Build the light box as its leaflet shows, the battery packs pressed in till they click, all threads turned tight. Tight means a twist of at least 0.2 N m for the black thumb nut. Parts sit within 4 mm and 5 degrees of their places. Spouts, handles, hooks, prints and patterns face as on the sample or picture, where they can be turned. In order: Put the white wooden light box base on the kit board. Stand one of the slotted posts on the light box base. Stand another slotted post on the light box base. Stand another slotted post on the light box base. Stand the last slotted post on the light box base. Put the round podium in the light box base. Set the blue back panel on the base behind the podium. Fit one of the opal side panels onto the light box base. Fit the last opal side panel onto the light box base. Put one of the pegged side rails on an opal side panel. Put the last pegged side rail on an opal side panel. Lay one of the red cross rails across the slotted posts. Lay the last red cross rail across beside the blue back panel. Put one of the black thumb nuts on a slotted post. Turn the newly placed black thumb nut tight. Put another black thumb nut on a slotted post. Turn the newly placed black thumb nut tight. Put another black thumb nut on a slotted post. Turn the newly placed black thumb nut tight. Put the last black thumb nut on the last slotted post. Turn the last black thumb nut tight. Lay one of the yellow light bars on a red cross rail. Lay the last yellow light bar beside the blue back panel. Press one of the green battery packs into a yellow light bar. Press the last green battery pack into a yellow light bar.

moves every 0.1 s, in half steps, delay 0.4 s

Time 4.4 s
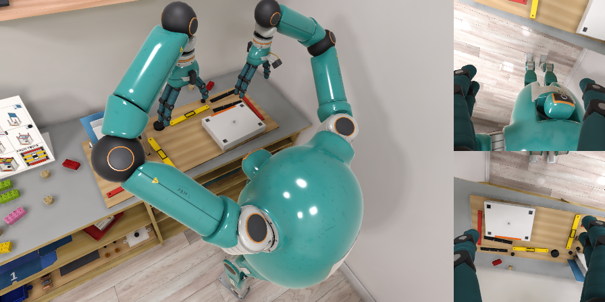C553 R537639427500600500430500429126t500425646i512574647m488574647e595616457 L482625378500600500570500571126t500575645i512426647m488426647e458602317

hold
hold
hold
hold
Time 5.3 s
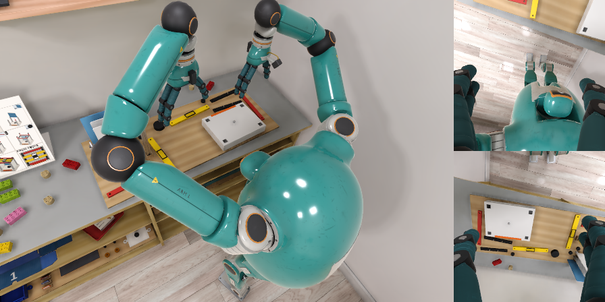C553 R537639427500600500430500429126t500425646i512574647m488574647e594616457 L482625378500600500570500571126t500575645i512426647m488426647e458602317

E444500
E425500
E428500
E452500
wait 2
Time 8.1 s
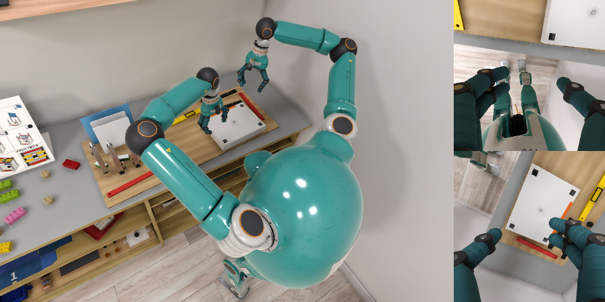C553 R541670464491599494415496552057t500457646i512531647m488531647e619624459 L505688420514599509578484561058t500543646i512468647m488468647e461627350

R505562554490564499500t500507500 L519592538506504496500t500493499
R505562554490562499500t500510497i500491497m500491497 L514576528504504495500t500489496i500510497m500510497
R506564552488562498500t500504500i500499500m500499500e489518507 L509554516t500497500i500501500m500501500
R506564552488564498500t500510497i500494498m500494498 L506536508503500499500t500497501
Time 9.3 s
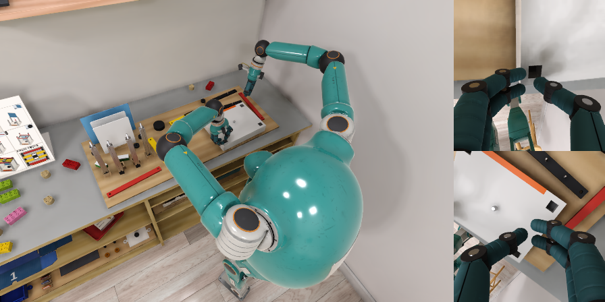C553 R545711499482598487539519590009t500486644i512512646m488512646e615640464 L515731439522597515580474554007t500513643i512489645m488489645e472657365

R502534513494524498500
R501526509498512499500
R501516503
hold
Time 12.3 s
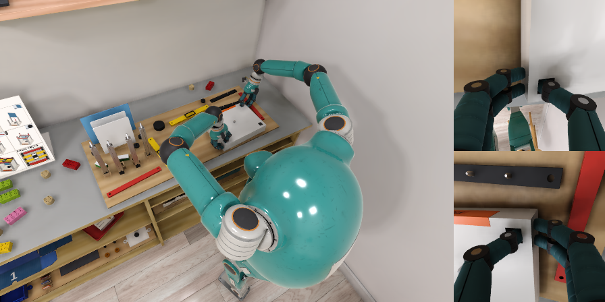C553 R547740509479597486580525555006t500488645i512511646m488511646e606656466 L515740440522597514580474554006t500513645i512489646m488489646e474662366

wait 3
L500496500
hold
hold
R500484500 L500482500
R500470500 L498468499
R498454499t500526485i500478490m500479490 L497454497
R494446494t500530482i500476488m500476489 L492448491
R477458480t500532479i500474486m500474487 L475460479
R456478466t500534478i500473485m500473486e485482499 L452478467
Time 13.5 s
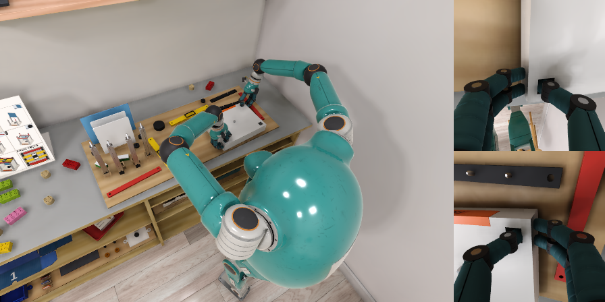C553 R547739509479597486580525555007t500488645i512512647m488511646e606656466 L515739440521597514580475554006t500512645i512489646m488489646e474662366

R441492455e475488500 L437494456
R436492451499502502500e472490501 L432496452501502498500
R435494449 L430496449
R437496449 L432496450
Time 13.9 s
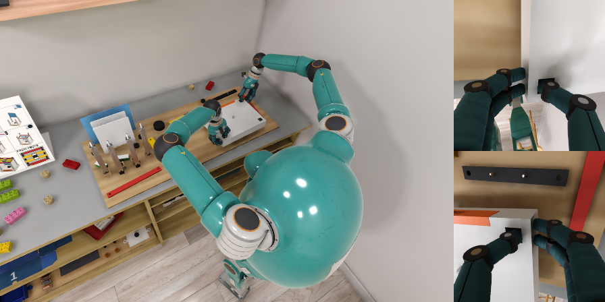C553 R544730507479597486580525554006t500488645i512511646m488511646e608651466 L511730437521597514580475554006t500512645i512489646m488489646e470656364

R436494451 L432496452
R436496451500502500500 L431496454500502500500
R436496451 L432496452
R442498453e458498494 L437498456
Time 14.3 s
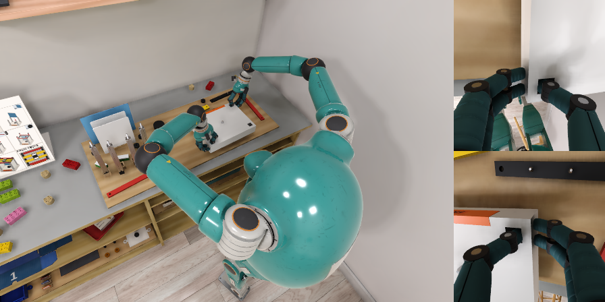C553 R530730496479597486580525554006t500488645i512511646m488511646e602649465 L497730427521597514580474554006t500512645i512489646m488489646e459655353

R457508465e466504495 L454508468
R473520478e476512496 L473520478
R491530491e487520500 L490528492
R499526497e494516500 L496526499
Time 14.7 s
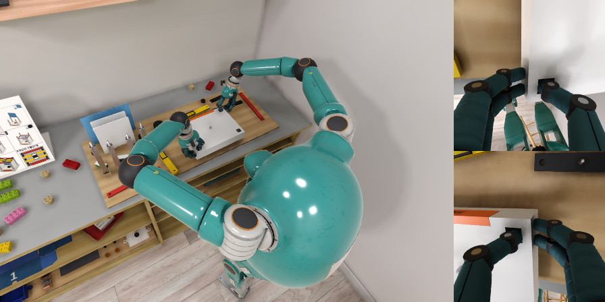C553 R516730486479597487581525553006t500488645i512511646m488511646e593649465 L482730417521597514581475553006t500512645i512489646m488489646e451654341

R503518499e498512499 L503520499
R501512498499500502500e500510500 L501512498503500499500
R501512498e498510499 L501512498
R501512498499500502500e499508502 L501512498
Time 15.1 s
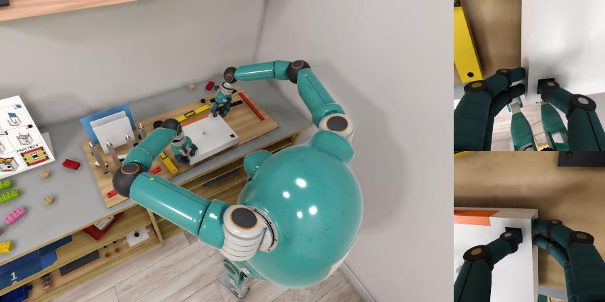C553 R510736483479597487581525553006t500488645i512511646m488511646e587652464 L477736414521597514581475553006t500512645i512489646m488489646e448657336

Re502502501
R503500499
hold
hold
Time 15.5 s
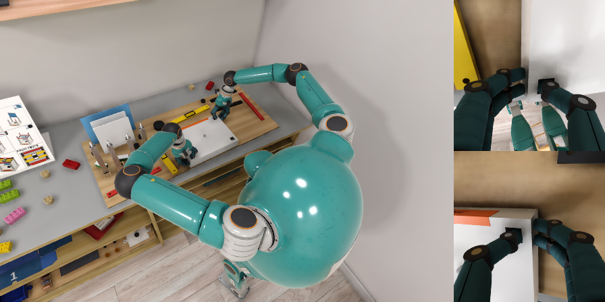C553 R511740482479597486581525553006t500488645i512511646m488511646e586654464 L477739414522597514581474553006t500512645i512489646m488489646e448660336

R503504499t500518491i500486494m500486494 L502502501500500500500t500482491i500514494m500514494
R503502499t500501500i500499500m500499500 L502500501t500499500i500501500m500501500
Rt500499500i500501500m500501500 Lt500502500i500499500m500499500
R501500498t500498500i500503500m500503500 L500498500t500503500i500498500m500498500
Rt500497500i500503500m500503500 Li500498500m500498500
hold
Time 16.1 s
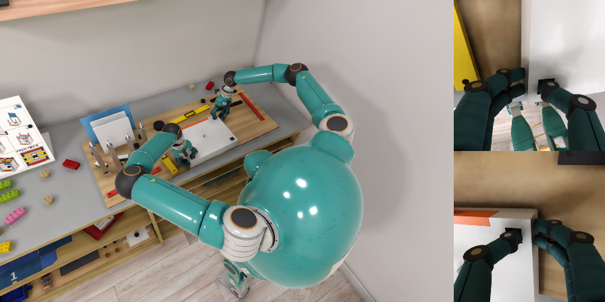C553 R510740482478597487581525553006t500488645i512511646m488511646e586655463 L477740414521597514581474553006t500512645i512489646m488489646e449660336

Rt500498500i500502500m500502500
Lt500501500
Rt500498500
hold
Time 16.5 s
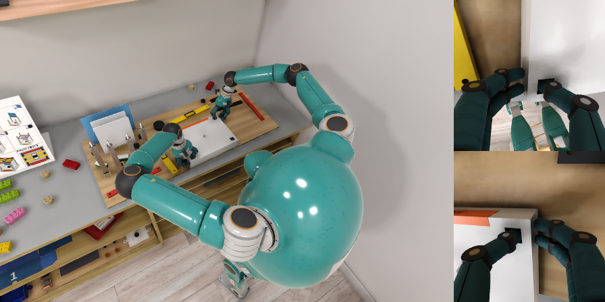C553 R511740482478597486581526553012t500485646i512514647m488514647e586655464 L477740414522597514581474553012t500515645i512486646m488486646e449660336

R500496500t500498500
Lt500501500
R498496499t500498500
hold
Rt500498500 Lt500502500
hold
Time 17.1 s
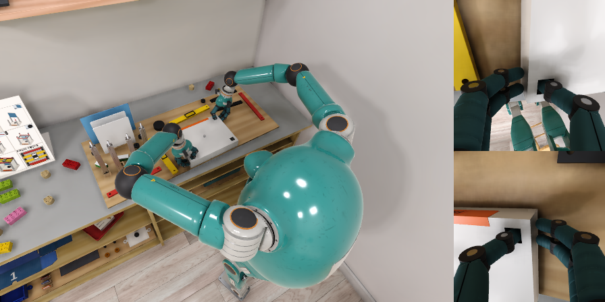C553 R511740482478597486581526553015t500483645i512516647m488516647e587655464 L477740414522597514581474553013t500515645i512485647m488485646e449660336

R500492500t500488500i500509500m500509500 L500492500
R500480500t500477500i500517500m500517500 L500480500
R500468500t500474499i500517500m500517500 L500468500
R496464499t500476500 L500464500t500499500e496474499
R496452499t500487500 L499454496e494466494
R500434500t500503501 L498436487
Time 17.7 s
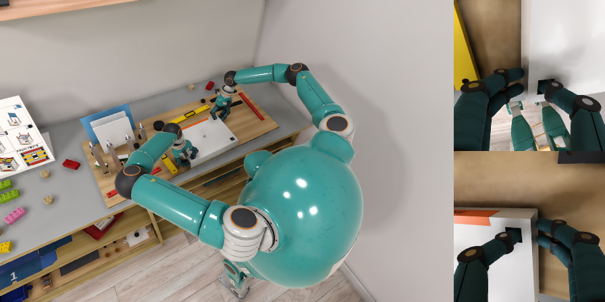C553 R511739482478597486581526553018t500482645i512517647m488517647e587654464 L477739414522597514581474553014t500517644i512485647m488485646e448660336

R499408502t500508501e511448497 L497416465497498501500t500500501i500499500m500499500
R502390501t500508501e512440496 L494410437496498505500t500501501
R502380501e511440493 L492410415494496506500m500498500
R502378501 L492416404491496508500i500499500
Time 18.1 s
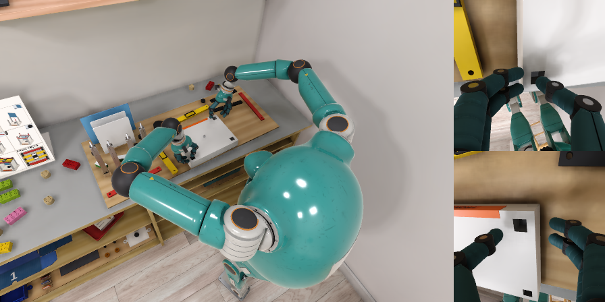C553 R510733482478597486581526553058t500457644i512533647m488533647e588650464 L477733414522597514581474552015t500517645i512485647m488485646e447654335

R499378502 L492420403493496508500
R499384502 L492426398491494508500
R499396502 L491430396491494508500
R500414500 L491432394491494508500
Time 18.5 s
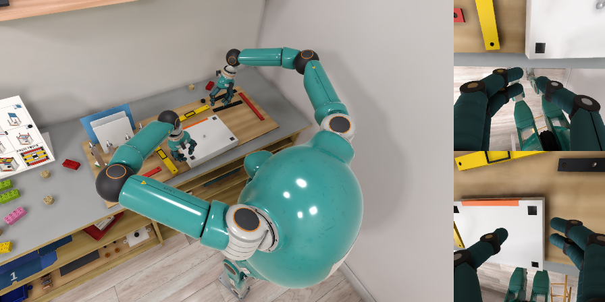C553 R511710482478597486581526553053t500464645i512534647m488534647e591639463 L476713401518598513581478555015t500517645i512484647m488484646e444641324

R500436500e493470489 L492440392491494509500
R500456500 L491448394490494511500
R500474500 L491464402491494509500
L492484417493494508500
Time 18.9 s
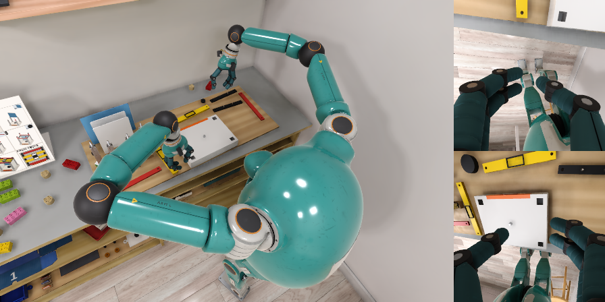C553 R511685483478597486581526553052t500465645i512534647m488534647e592629461 L474697379511599508580486559016t500517645i512484647m488483646e443630305

L495502439494496506500
L498516468
L500518487497500501500
hold
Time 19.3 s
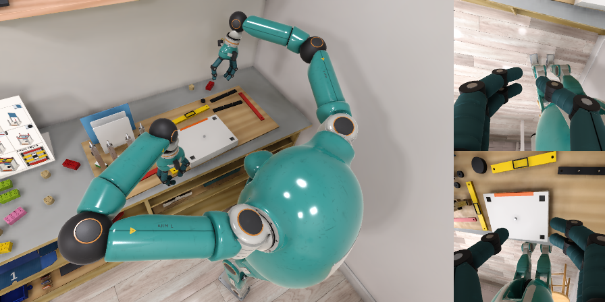C553 R511675482478597486581526553052t500465645i512534647m488534647e591625459 L472686357504600503578495563016t500517645i512484647m488483646e447624284

hold
L500500500
hold
hold
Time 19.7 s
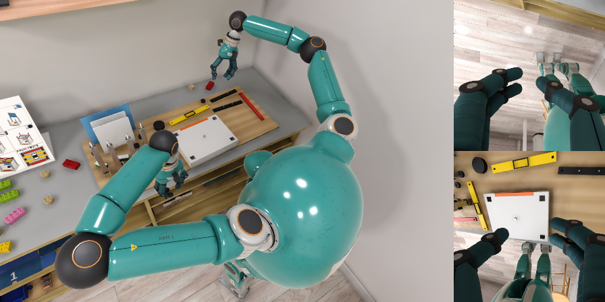C553 R511674482478597486581526553052t500465645i512534647m488534647e591625459 L471688348500600501577499564016t500517645i512484647m488483646e448624277

hold
R499502502 L498502499
hold
R500502500 L499502502
hold
L500500500
hold
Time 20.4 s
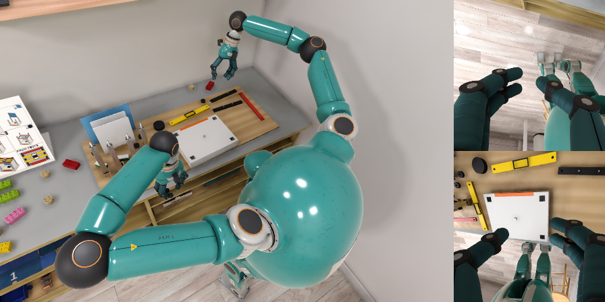C553 R511674483478597486581526553052t500465645i512534647m488534647e591625459 L471689348500600500577500564016t500517645i512484647m488483646e448625277

B500502500
B500506501
B501510502
B501514502
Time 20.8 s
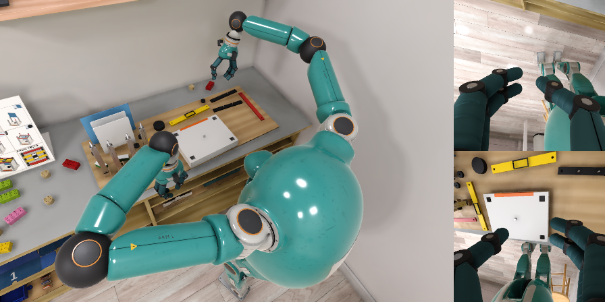C553 R511675483478597486581526553052t500465645i512534647m488534647e591625460 L471689348500600500577500564016t500517645i512484647m488483646e448625277

B501518503
B501522504
B501526504
B502529504
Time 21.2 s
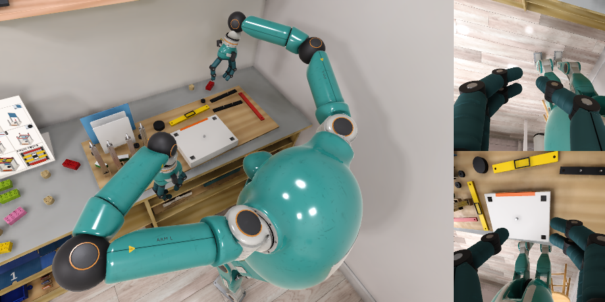C553 R510675482478596486581526553052t500465645i512534647m488534647e589625458 L470689347500600500576500564016t500517645i512484647m488483646e447625275

B502531505
B502533506
B502535506
B502537506
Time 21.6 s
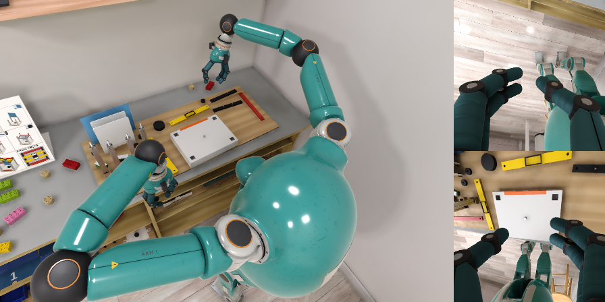C553 R502675476478597486580526554052t500465645i512534647m488534647e581625452 L464689341500600500576500565016t500517645i512484647m488483646e441625268

B502538506
B502539506
B502539506
B502538506
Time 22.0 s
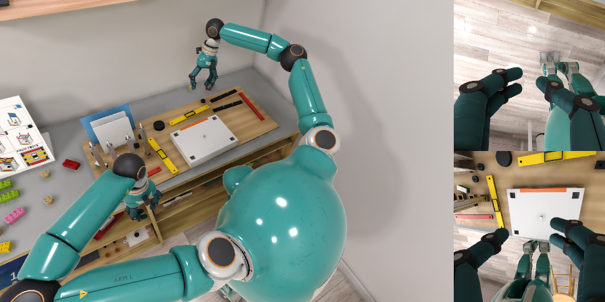C553 R488675464478597485579526555052t500465645i512534647m488534647e568625443 L452689328500600500575500567016t500517645i512484647m488483646e431625256

B502537506
B502536506
B502535506
B502533505
